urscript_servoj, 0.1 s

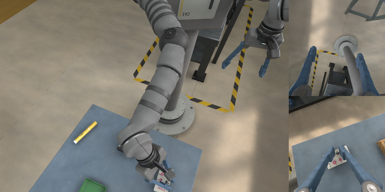R joints 90 -16 112 50 85 86 62, 772 -204 55, 34 42 -84, 78 -63 0, 12. L joints 106 38 -89 119 -111 114 -158, 416 120 230, 0 0 -100, -37 -93 0, 124. Camera 860 -294 734, -56 4 -83, 7 100 0
servoj([1.5700, -0.2846, 1.9585, 0.8783, 1.4839, 1.4955, 1.0740]) # right
rq_move(229) # right
servoj([1.8509, 0.6680, -1.5563, 2.0725, -1.9445, 1.9931, -2.7653]) # left
rq_move(0) # left

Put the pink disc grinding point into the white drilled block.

servoj([1.5717, -0.2855, 1.9580, 0.8798, 1.4826, 1.4972, 1.0735]) # right
